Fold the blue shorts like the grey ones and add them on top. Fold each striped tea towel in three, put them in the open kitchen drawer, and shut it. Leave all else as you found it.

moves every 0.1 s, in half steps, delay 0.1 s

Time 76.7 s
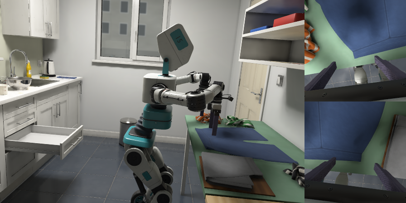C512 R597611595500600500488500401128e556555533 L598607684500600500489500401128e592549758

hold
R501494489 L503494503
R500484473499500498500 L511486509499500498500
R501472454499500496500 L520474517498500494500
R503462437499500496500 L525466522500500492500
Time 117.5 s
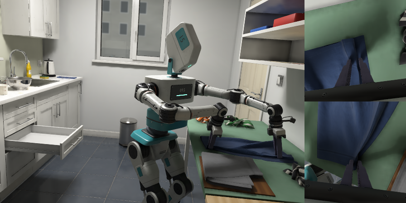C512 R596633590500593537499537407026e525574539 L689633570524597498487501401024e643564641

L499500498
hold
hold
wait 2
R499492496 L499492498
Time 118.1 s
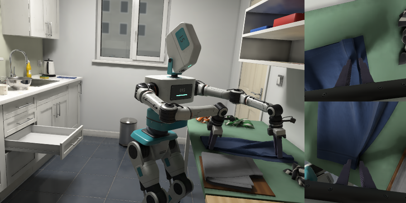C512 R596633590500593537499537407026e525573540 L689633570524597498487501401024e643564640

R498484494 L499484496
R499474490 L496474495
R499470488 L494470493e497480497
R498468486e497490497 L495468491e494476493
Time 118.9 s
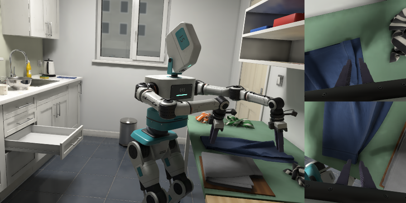C512 R595622585500593537499537407026e524568538 L687622567524597497487501401024e641558637

hold
L500500500
hold
L500500500500502500503
L500504506
L499512517499500498510
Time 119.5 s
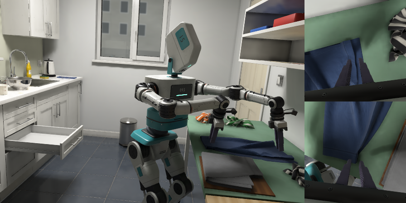C512 R595621585500593537499537407026e524568538 L687622567524597497487501401024e642558638

R500500500 L497518526
L496522530500500500507
L495522535500500500500
L495524533499500498500
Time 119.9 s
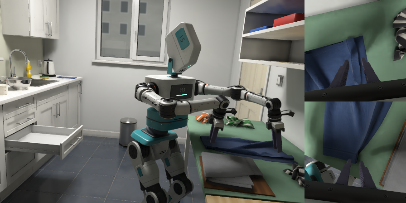C512 R595621585500593537499537407026e524568538 L686626573525597497487501401042e648559648

L498530521
L498534509
L499532502
L500524500
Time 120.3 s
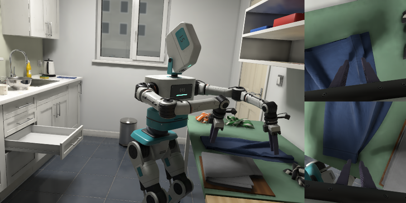C512 R595621585500593537499537407026e524568538 L686633577526597497487500401042e650562651

L500512500
hold
hold
L500500500500500500490
L500500500500500500490
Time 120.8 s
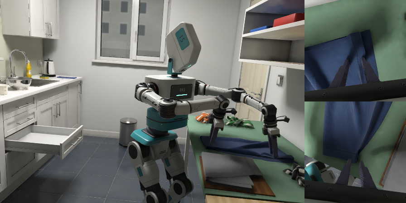C512 R595621585500593537499537407026e524568538 L686635577526597497487500401042e650563651

L500500500500500500490
hold
L500500500500500500492
hold
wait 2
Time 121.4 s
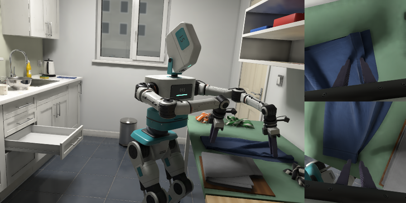C512 R595621585500593537499537407026e524568538 L686635577526597497487500401032e650563651

hold
hold
L500500500502500499491
hold
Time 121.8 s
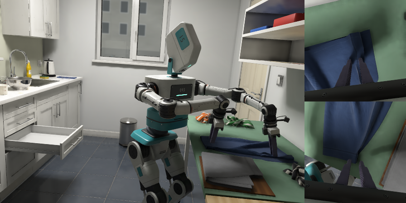C512 R595621585500593537499537407026e524568538 L686635577526597497487500401015e650563651

L500502500500500500500
hold
L500500500500500500495
L500500500
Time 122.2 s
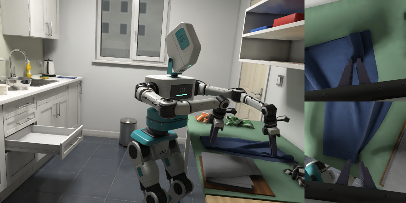C512 R595621585500593537499537407026e524568538 L686635577526597497487500401009e650563651

L500500500500500500497
hold
L500502500500500500495
hold
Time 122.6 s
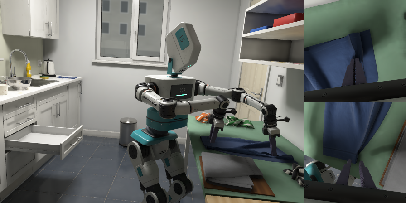C512 R595621585500593537499537407026e524568538 L686635577526597497487500401002e650563651

L500500500
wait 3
L499496496
L499492490
L497486484
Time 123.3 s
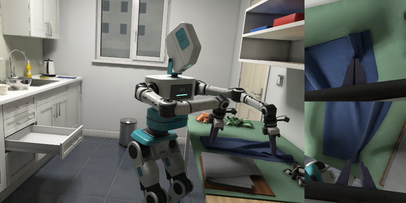C512 R595621585500593537499537407026e524568538 L686634576526597497487501401002e650563650

L499484482
L498488478499500498500
L499494475499500496500
L500498473498500494500
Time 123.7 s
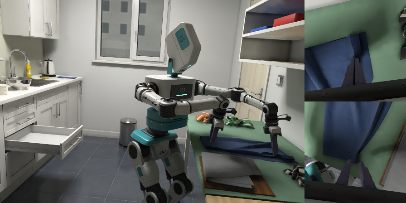C512 R595621585500593537499537407026e524568538 L685632572526596497487501401002e647562645

L500502473498500494500
L500504473500500494500
L500502473500500494500
L500502477498500494500
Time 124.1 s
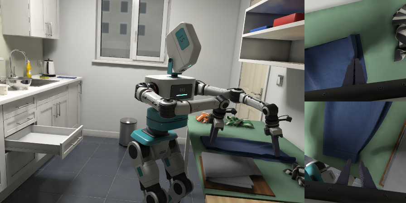C512 R595621585500593537499537407026e524567538 L685632566530595497487501401002e642563639

L499502484
hold
hold
hold
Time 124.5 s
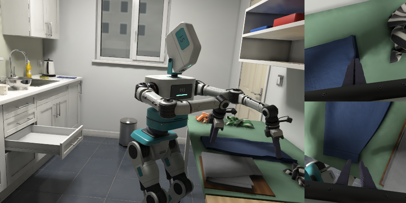C512 R595621585500593537499537407026e524567538 L685632563532595496487501401002e641563637

hold
L501500496500500500510
L500502494500500500520
L498504492
L498504494
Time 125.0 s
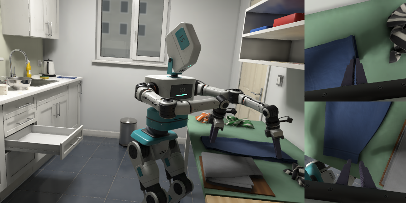C512 R595621585500593537499537407026e524568538 L685632562532595496487501401022e639563636

hold
hold
hold
R499488484498504501500 L496482501502502499503
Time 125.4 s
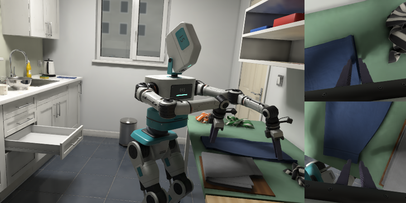C512 R595621585500593537499537407026e524568538 L685633562532595496487501401022e639564635

R500476465494510502500 L490462501502506499508
R500464448492514500500 L480442504502510499500e515464515
R497460440492516500500 L471438508504514501503e516458518
R497468447494514500500 L456456521507520502500
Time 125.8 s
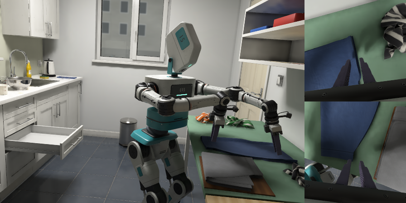C512 R595615575503595532490532406026e521563536 L681622562532595496480503402033e642557638

R498480457499512498500 L441480534507526504503
R500484463501512498500 L434490540508530506500
R500484463502510499500 L432492538510530507500
R500484463502510499500 L429492537510530507500
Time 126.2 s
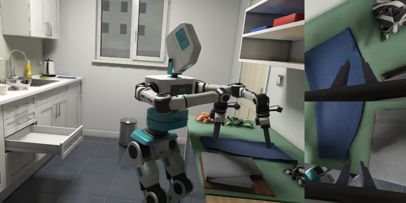C512 R595610566507594532482533407026e517561535 L667618570529596495459507409036e648554648

R500486463501510498500 L432492538510530505505e515486531
R498486463501510498500 L433492540510530505500
R498484463501510498500 L432492538510530507503
R500484463501510498500 L432492538510530507500
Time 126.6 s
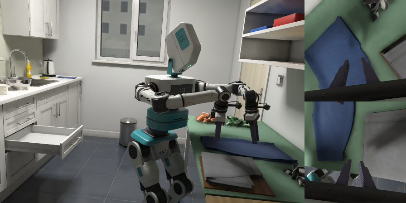C512 R595607558511594533476535409026e514560534 L652616578524597495440511421044e651552655

R500484463504510499500 L432492538510530505500
R498486463504512499500 L432492538508530506500
R498486463501512498504 L432492538509530508504e504488513
R498486465501510498500 L433496540510530505500
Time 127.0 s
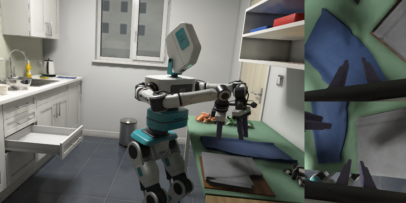C512 R594604550515593534469537413026e511559533 L638615587519598496423513438048e653550659

R500488471504508499512 L431502541510530505500
R500490477506508500500 L431508541508530506500
R499492482508510500521 L433512540506530505500
R497492484508510500500 L431514541506530505500
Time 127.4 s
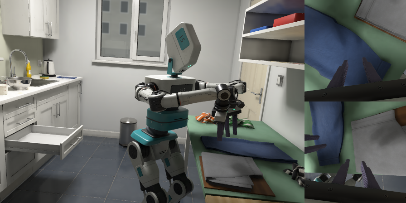C512 R594601544518591537463541417047e510559533 L623616595516599498410513458048e653551660

R497492484507508502509 L431514541506530507500
R499492484507508502500 L431514541506530507500
R500492485508508500509 L431516541506530505500e494502485
R499494484508508500500 L431516541506530505500e493500483
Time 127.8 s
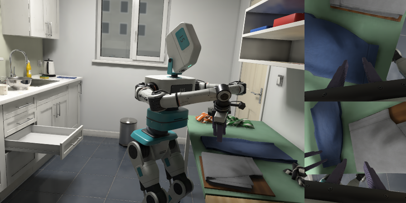C512 R594599541520589541458546422065e510559533 L607619604512599498403511480048e653552658

R499494482508508500505 L433514540506530505500
R501494487506506500500 L445512534506526505500
R500496492504506501500 L459508524505518503500
R499498496 L477504513502510501500
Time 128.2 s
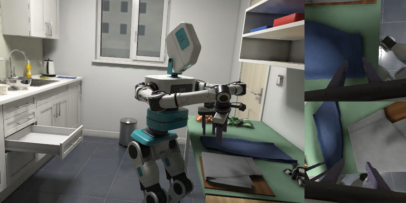C512 R594598538522587545454550426070e511559533 L595622612509600500400509499048e651553654

hold
R499500498
hold
L502502499
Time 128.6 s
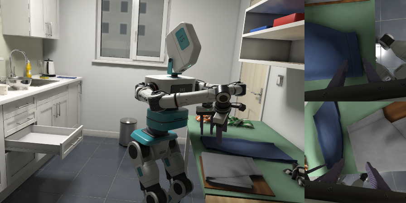C512 R594598538522587545453550427070e510559533 L594622612509600500400509501048e651553653

L500512500
L500522500
L500534500
L500544500
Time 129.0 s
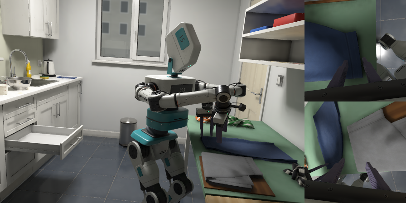C512 R594598538522587545453550427070e510559533 L594626612509600500400509501048e651556653

L501548502
L502546499
L502538499
L500528500
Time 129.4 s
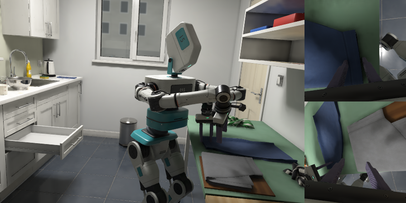C512 R594598538522587545454550427070e510559533 L595636612509600500400509501048e651561653

L500514500
hold
hold
hold
L502504501501500502494
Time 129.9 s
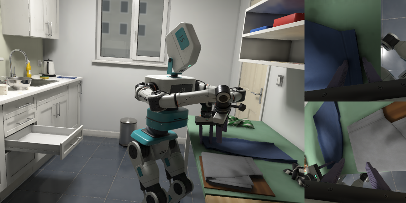C512 R594598538522587545454550427070e510559533 L595637612509600500400510501048e651562653

L504504501500500500488
hold
L506504500499500498482
L508504500
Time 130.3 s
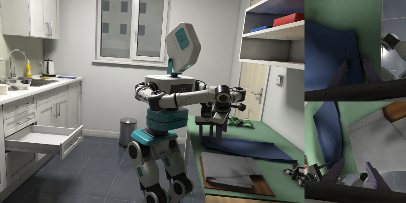C512 R593598538522587545454550427070e510559533 L596637612511599499401511501034e651562653

L502506501502500499490
L502506501
L502506501500500500490
L504506501500500500490
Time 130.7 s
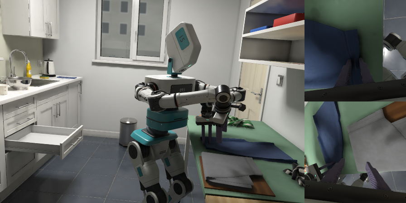C512 R593598538522587545454550427070e510559533 L596637612512599499401512501017e651562653

L505508503502500499495
hold
L505508503500500500493
L505508503500500500493
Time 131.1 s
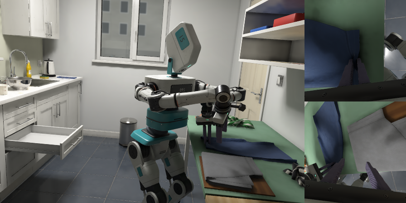C512 R593598538522587545454550427070e510559533 L597637612512599499401512501007e651562653

L509508502
L511508501501498498500
L511508501
L511508501501500498500
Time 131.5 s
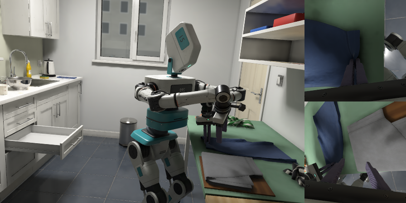C512 R593598538522587545454550427070e510559533 L597637612513599499401513501007e651561653

L511508501501500498500
hold
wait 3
L509500502
L511490501501498496500
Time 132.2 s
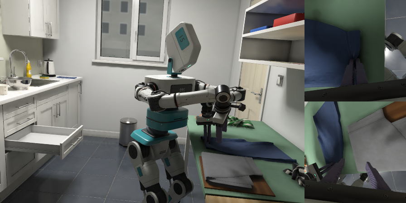C512 R593598538522587545454550427070e510559533 L597637612513599499401513501007e651561653

L510478499500500494500
L508466500500500492490e493470490
L511464501500500494500
L515464502500500494500
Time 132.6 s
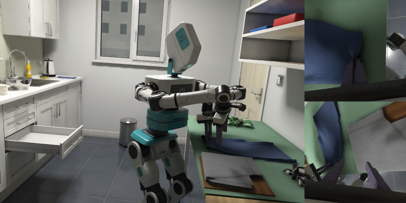C512 R594598538522587545454550427070e510558533 L599631612518598499402518501006e651556653

L517464501502500493500
L516464499502500493500
R500500500 L516466499500500494500
L516466499500500492500
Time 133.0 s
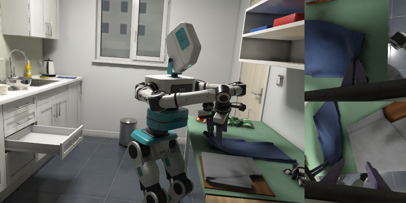C512 R594598538522587545454550427070e510558533 L603624612522598500402522501005e651551654

L513472501500500494500
L508478500501500496500
hold
hold
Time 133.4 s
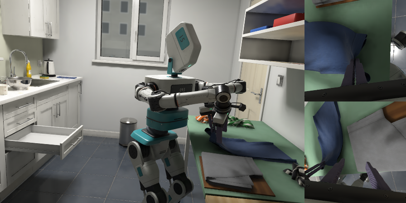C512 R594598538522587545453550427070e510558533 L605618612526597500403526501005e650548654

L500500500
hold
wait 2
L510490499499500498500
L523478500499500496500
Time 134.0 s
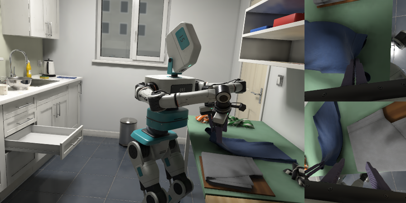C512 R594598538522587545454550427070e510558533 L606617612526597500403526501005e651548654

L533466499500500494500e505468524
L542460500500500492500e500450529
L544456500500500492500e501454533
L544456500500500492500
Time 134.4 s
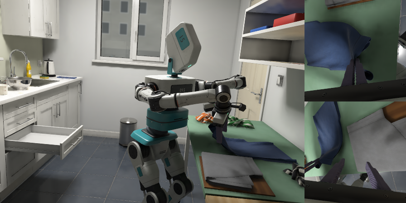C512 R594598538522587545454550427070e510559533 L615609612531595499405531501005e651540661

L548460499502500491500e502474529
L550462500502500491500e499464534
L552468502500498492500e500470535
L556472500500498492500e506486534
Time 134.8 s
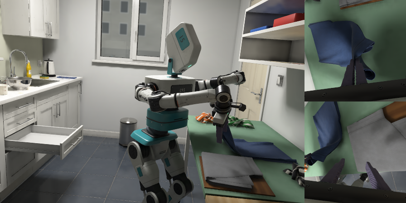C512 R594598538522587545454550427070e511559533 L625601612536593500407536501005e652534668

L558474498500500492500e507494531
L556476498500500492500
L556476500500500492500
L558474500500500494500
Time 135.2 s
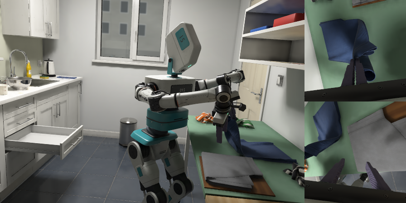C512 R594598538522587545454550427070e510559533 L638596612540592500408540501005e653533674

L558480500501500496500
L560488499501500496500
L560494499
L560496499
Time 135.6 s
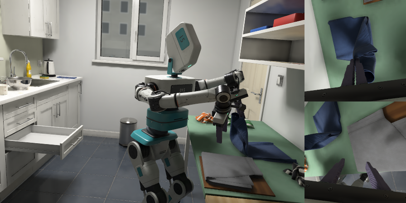C512 R594598538522587545453550427070e510559533 L651593612542591500409542501005e654535680

L560498499
L560498499
L560496499
L558498500
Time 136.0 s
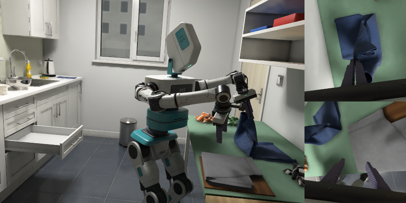C512 R594598538522587545453550427070e510559533 L664592612542591500409542501005e655538684

L558504500498500501500e503506516
L558510500e502506514
L558512500499500502500
L556516500
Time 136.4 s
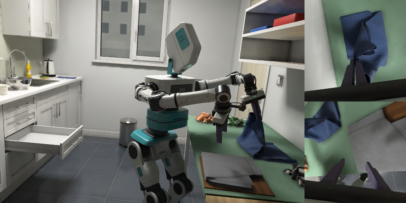C512 R594598538522587545453550427070e510559533 L677594612540592500408540501005e656539687

L558516498501500502500
L556516498501500502500
L556518498499500502500
L554520501499500502500
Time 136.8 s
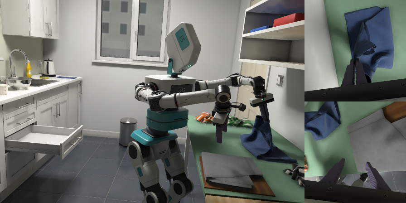C512 R594598538522587545453550427070e510559533 L689598612537593500407537501005e657542686

L550526500499500504500
L548532499500500506500
L548534499500500506500
L546532499500500506500
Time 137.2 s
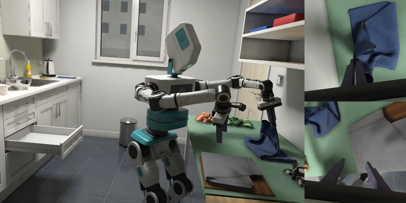C512 R594598538522587544453550427070e510559533 L700605612532595500405532501005e657546684

L537526500499500504500
L527520499499500502500
L515510500
hold
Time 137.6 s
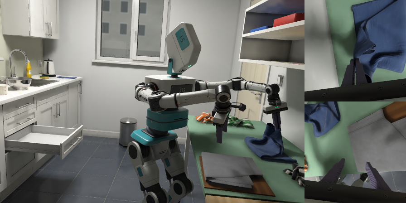C512 R594598538522587545453550427070e510559533 L706609612530596500404530501005e658548682

L502500499500500500500
hold
hold
hold
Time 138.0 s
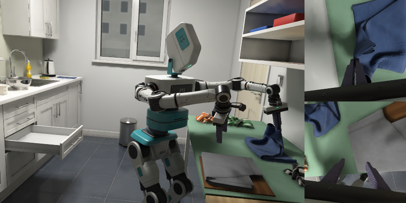C512 R594598538522587545453550427070e511559533 L706609612529596500404529501005e658548682

hold
L506504500501500502500
L515512502
L521522500499500504500
L527528499500500506500
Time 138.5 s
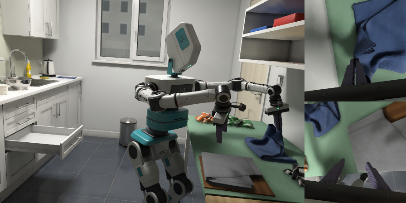C512 R594598538522587545453550427070e511559533 L709612612527596500404527500005e658550680

L529528500500500506500
L529528500499500504500
L527530500499500504500
L525532501501500504500
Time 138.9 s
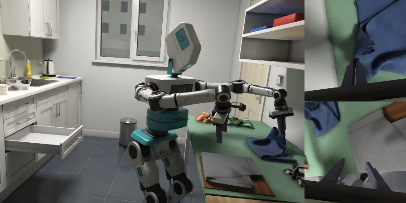C512 R594598538522587544454550427070e510559533 L715619612522597500403522500005e658553674

L525532499501500502500
L523534500501500502500
L521534500499500502500
L521534500499500502500
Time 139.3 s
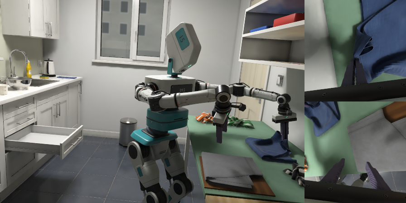C512 R594598538522587544453550427070e510559533 L720626612520598500402520500005e657558668

L516530499501500502500
L510522499501500502500
L506512500
L504504499500500500500
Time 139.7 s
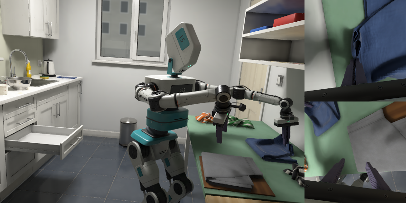C512 R594598538522587545453550427070e510559533 L723631612518598500402518500005e655561663

hold
L500500500
hold
L502500501500500500510
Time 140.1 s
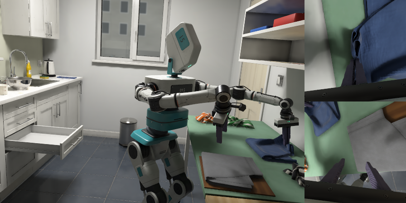C512 R594598538522587545453550427070e510559533 L723631612518598500402518501005e655561663

L506500500500500500505
L510502499501500498514
L515502500501500496500
L517502501500500494523
